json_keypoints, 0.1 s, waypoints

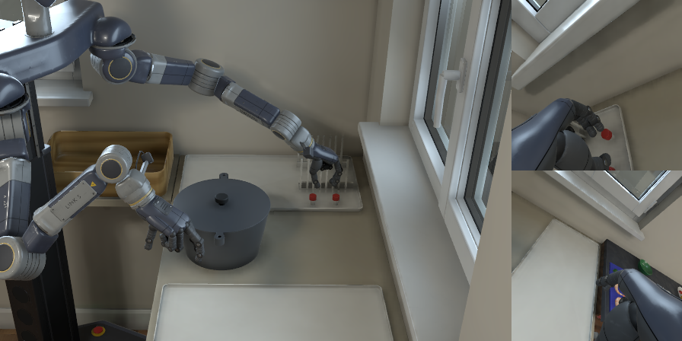R 503 -196 256, 0 0 -100, 98 17 0, 96, tips 15 -13 123, 24 106 124, 6 106 125, -10 40 66, -21 39 60. L 619 458 95, 4 4 -100, -73 -68 -6, 32, tips 15 -23 124, 24 -70 125, 6 -70 125, -10 -40 66, -21 -39 60. Base. Camera 1192 -1251 1206, -36 78 -51, 90 43 1
{"right": {"points": [503.4, -196.3, 376.3, 446.4, -206.6, 256.3, 560.6, -186.4, 256.4], "thumb": [15.0, -12.5, 122.6], "index": [23.7, 105.7, 124.3], "middle": [6.3, 106.1, 125.3], "ring": [-9.8, 40.4, 65.7], "little": [-21.2, 39.2, 59.7]}, "left": {"points": [614.1, 452.8, 215.0, 599.9, 440.3, 93.7, 637.9, 475.6, 96.7], "thumb": [15.0, -23.3, 124.2], "index": [23.9, -70.5, 125.2], "middle": [6.3, -70.2, 125.4], "ring": [-9.8, -40.3, 66.4], "little": [-21.2, -39.3, 59.9]}, "base": [0.0, 0.0, 0.000]}

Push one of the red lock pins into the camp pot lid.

{"right": {"points": [503.7, -197.4, 376.8, 446.5, -206.4, 256.7, 561.0, -187.3, 256.9], "thumb": [15.0, -12.6, 122.6], "index": [23.6, 105.9, 124.6], "middle": [6.2, 106.3, 125.2], "ring": [-9.9, 40.5, 65.6], "little": [-20.9, 39.3, 59.7]}, "left": {"points": [636.6, 485.8, 193.8, 623.9, 473.9, 72.3, 660.7, 509.9, 75.9], "thumb": [15.5, -22.8, 123.9], "index": [24.0, -70.6, 125.2], "middle": [6.1, -70.2, 124.7], "ring": [-9.8, -40.5, 65.9], "little": [-21.3, -39.3, 59.6]}, "base": [0.0, -0.3, 0.000]}
